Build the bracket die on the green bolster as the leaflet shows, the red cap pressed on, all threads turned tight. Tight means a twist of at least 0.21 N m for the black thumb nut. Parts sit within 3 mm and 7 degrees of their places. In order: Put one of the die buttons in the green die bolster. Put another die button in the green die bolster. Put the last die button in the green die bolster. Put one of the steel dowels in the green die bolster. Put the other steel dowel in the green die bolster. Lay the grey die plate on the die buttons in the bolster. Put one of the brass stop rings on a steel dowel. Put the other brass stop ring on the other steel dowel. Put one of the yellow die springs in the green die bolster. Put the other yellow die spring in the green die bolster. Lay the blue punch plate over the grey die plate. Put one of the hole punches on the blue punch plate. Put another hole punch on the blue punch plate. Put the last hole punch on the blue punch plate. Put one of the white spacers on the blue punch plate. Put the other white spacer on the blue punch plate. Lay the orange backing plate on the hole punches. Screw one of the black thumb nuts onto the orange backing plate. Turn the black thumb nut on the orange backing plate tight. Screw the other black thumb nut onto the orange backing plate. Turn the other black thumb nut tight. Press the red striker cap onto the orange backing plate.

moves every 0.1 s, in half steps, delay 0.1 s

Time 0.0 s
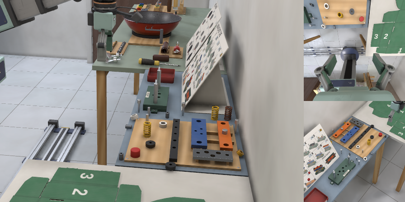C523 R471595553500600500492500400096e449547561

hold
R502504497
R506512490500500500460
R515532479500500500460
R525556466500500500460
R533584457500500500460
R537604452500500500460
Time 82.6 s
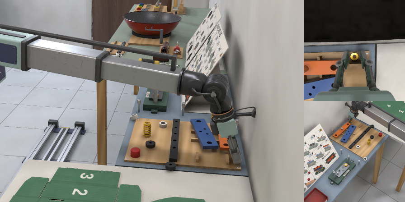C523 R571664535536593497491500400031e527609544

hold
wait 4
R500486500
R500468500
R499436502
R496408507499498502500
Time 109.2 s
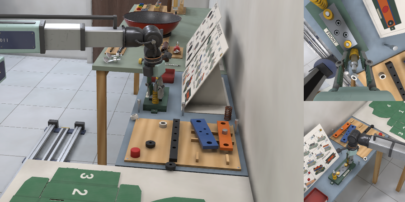C523 R511654631510598514582500443033e480597619

R498458492
R498452480499498502530
R503458450497492501500
R508470418494484501500
R517486388493476500500
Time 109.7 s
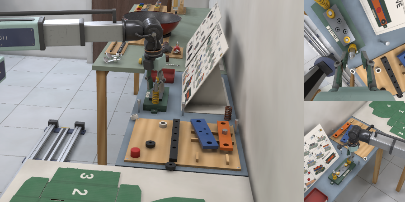C523 R511646627510599514583500444048e481591617

R528494371490468501500
R540498367490462501500
R551500367489458503500
R563504372489456503500
R571508377487454502500
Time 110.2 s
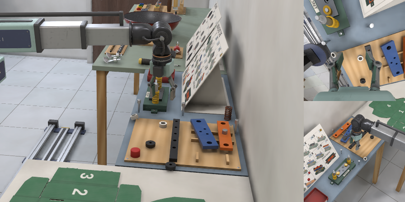C523 R518645603506599510594498465063e488589599

R582512386489454503500
R590514391488454504500
R601518400488456504500
R608524409491460504500
R607534425491464504500
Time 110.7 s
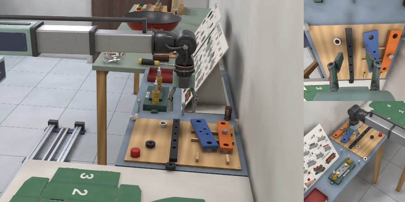C523 R535647581502600503600498495063e506591583

R599542442493472503500
R572544462494480501500
R543540480497488501500
R519530493
hold
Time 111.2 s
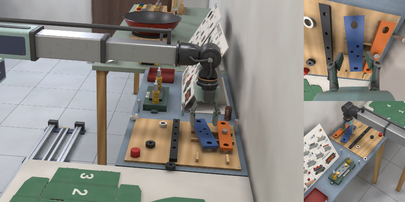C523 R550655572500600500599500512063e525597575

hold
R500500500
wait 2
R500504500
R500512500
R500524500
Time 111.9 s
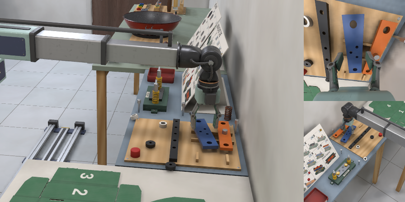C523 R551657571500600500599500512063e526599574

R500532500500502500500
R500532500
R500528500
R500518500
R500510500
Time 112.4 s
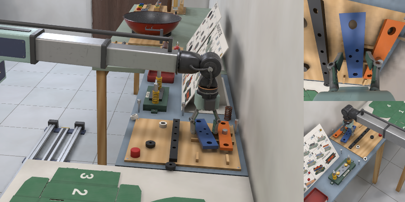C523 R551662571500600500599500511063e526604574

R500504500
R500502500500500500473
hold
hold
hold
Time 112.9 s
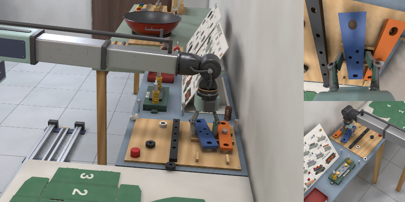C523 R551663571500600500599500511055e526605574

hold
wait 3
R500486500
R500470500
R495436504
R485404509
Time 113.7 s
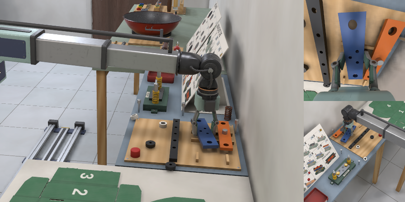C523 R551662571500600500599500511050e526604574

R461386530500504500500
R437390553500506500500
R416406575500508500500
R407426593500508500500
R405442604500508500500
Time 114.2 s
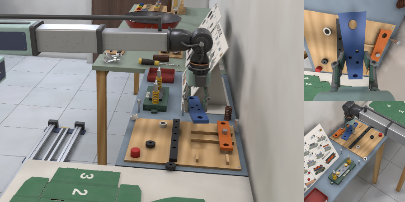C523 R541643580500600500600500508050e518588580

R408452615500510500500
R414462621500510500500
R422468626500510500500
R430474633500510500500
R437478637500512500500
